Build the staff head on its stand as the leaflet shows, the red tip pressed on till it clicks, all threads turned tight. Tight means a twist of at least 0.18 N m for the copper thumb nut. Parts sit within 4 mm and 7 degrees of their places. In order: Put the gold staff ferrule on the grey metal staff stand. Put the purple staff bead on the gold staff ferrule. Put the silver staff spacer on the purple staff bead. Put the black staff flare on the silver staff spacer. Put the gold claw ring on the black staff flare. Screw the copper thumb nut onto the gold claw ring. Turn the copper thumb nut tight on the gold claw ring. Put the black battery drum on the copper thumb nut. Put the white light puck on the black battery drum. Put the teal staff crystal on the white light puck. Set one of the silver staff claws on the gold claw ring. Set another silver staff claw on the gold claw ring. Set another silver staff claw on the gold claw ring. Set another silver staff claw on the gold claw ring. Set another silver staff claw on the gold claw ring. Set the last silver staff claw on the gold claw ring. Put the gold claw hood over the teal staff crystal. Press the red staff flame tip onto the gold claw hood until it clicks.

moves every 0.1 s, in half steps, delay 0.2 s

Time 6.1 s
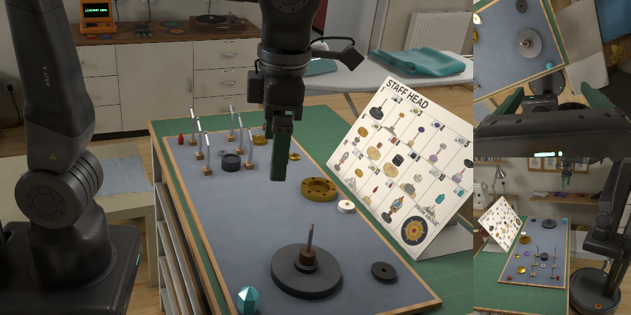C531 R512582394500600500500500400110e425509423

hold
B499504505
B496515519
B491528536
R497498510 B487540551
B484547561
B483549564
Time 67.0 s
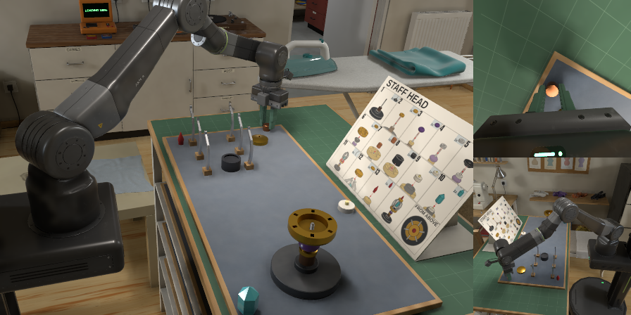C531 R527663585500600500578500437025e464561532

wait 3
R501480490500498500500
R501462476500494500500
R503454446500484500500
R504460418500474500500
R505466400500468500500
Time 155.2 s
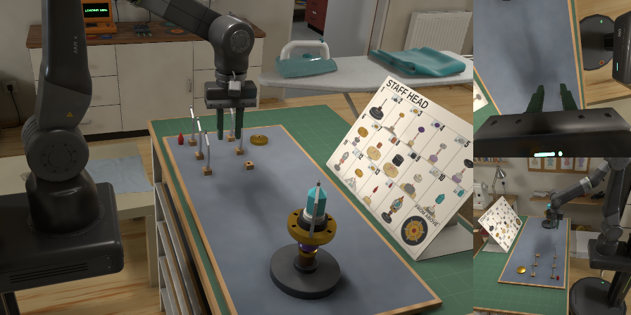C531 R493626493501600500402501480030e423511470

R458536584500488500500
R462536576502488500500
R471530555502492500500
R482524535502496500500
R493514516
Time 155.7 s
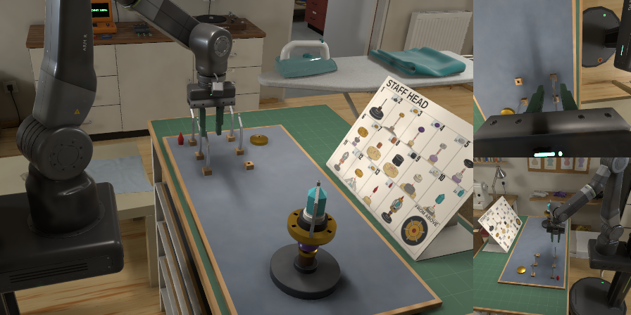C531 R483635513500600499405500470030e425512479

hold
hold
hold
hold
hold
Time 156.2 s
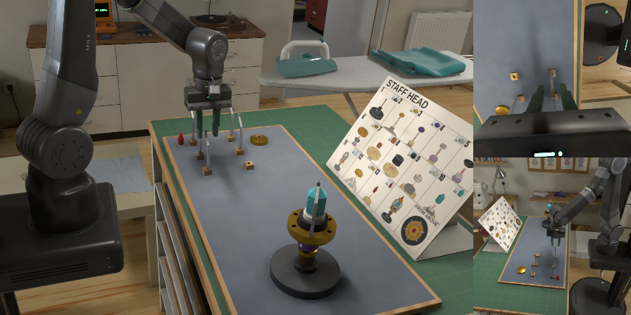C531 R482637515500600500405500470030e426513481

R500500498
R500500496
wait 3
R500510500
R500522500
R500530500
R498534498
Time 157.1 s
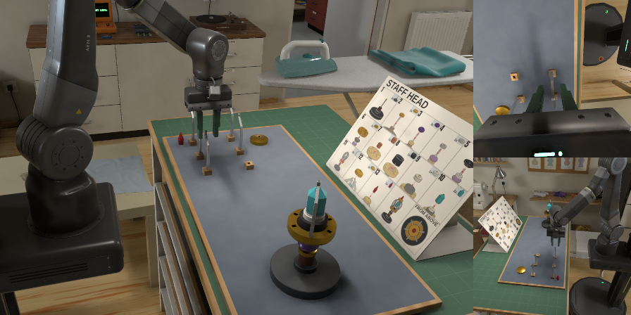C531 R482639515500600500405500470030e428514483

R498530498
R498520500
R498510500
hold
hold
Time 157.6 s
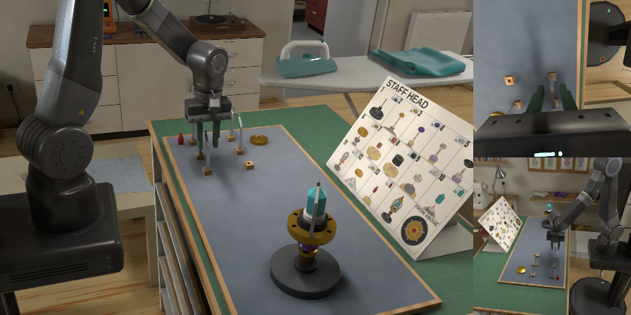C531 R482646515500600500405500470030e432515487

R500498498500500500470
hold
hold
hold
hold
hold
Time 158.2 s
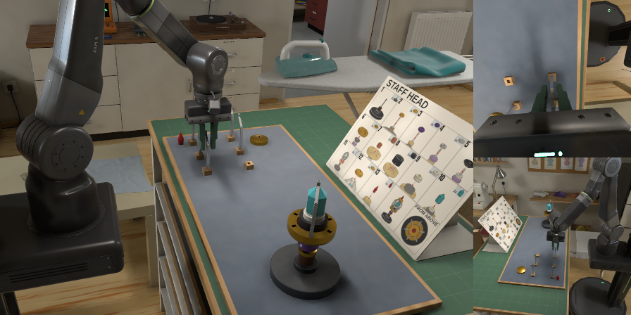C531 R482646515500600500405500470005e432515487

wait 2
R498486498
R498472498
R498454498
R502440496
R509436482500498500500
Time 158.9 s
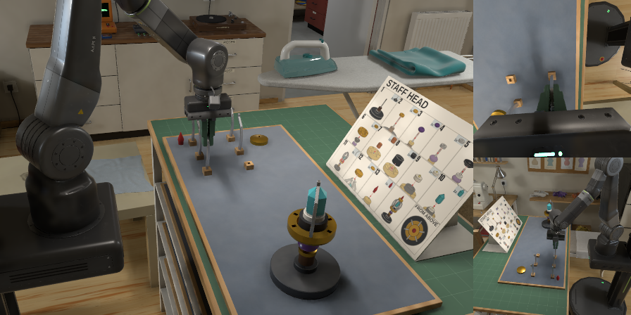C531 R482641515500600500405500470005e428514483

R520438467500494500500
R533444444500490500500
R544448426500488500500
R550452419500488500500
R552454417498488500500
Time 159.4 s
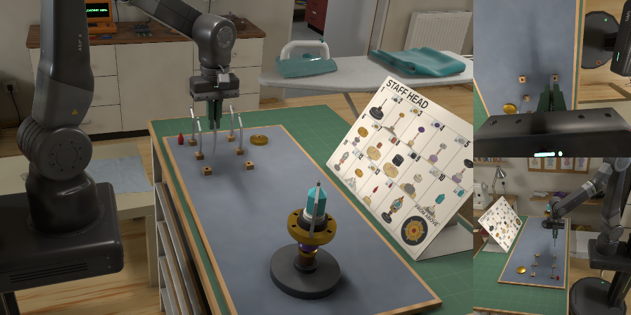C531 R489625504500600501407500464005e422511472

R553454415498488500500
R553454415498486500500
R552456417498486500500
R552456417498486500500
R552456417498488500500
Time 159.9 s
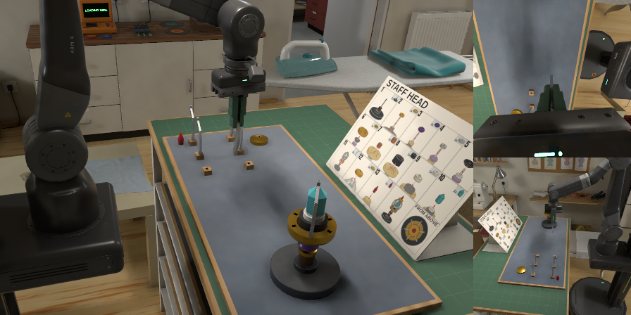C531 R502613482500600501412500453005e422510467

R553456415498488498500
R552456417498486498500
R550454417500486500500
R550454417500488500500
R550456417498488500500
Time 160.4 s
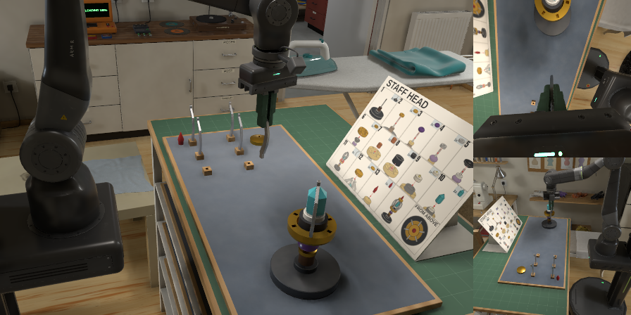C531 R515602461500600500418500443005e427511464

R550456417498486500500
R550456419498486500500
R550454419500488500500
R550456419500488500500
R550462419500488500500
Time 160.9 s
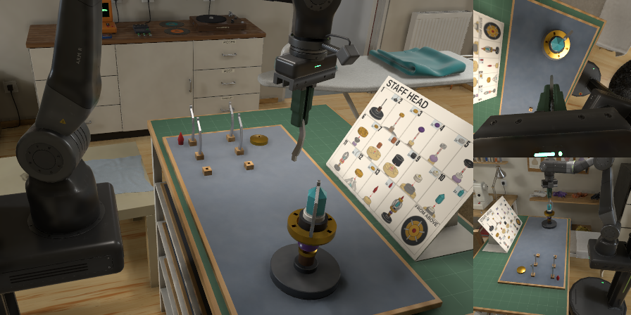C531 R530589437500600500426500433005e441515458

R548472420498488498500
R540498434498490498500
R529528451498492500500
R516564471500494500500
R507588486
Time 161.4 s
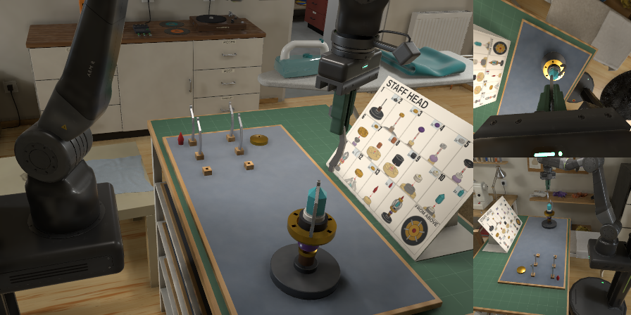C531 R542586418500600500433500426005e456522451

R500596496
R498590502
R496570502
R496546502
R496520502
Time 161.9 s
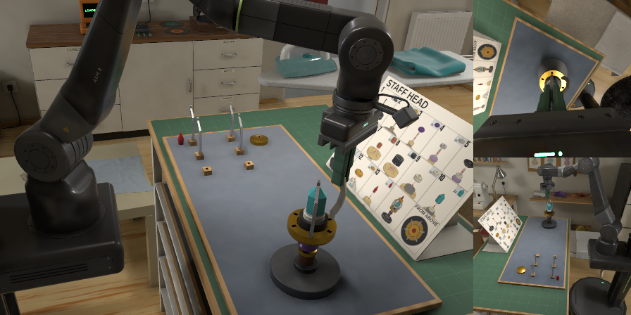C531 R543608416500600501434500425005e460524449

hold
hold
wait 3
R496498502
R496498504
hold
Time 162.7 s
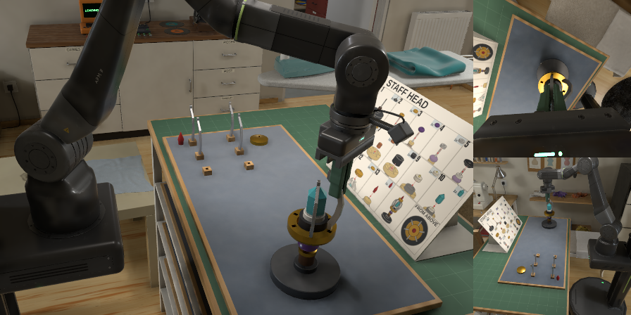C531 R543612416500600500434500425005e461525449

R496496502
hold
hold
R498500502
R498504500
R498508500
